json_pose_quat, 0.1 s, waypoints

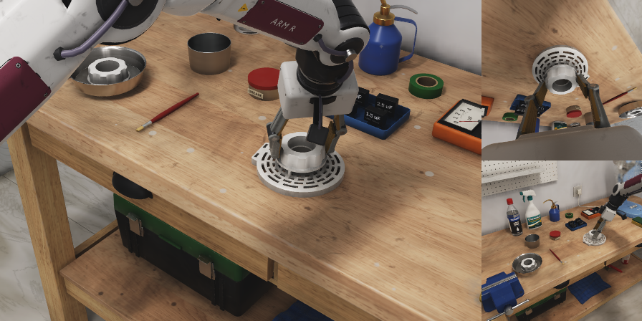R 736 -34 54, 28 30 -91, -74 68 0, 73. Camera -15 -525 685, 62 51 -60, 63 -78 0
{"arm": {"position": [0.736, -0.034, 0.054], "rotation": [0.193, -0.393, 0.895, 0.083], "gripper": 0.073}}

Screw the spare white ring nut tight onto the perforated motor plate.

{"arm": {"position": [0.734, -0.033, 0.043], "rotation": [0.199, -0.228, 0.952, 0.048], "gripper": 0.064}}
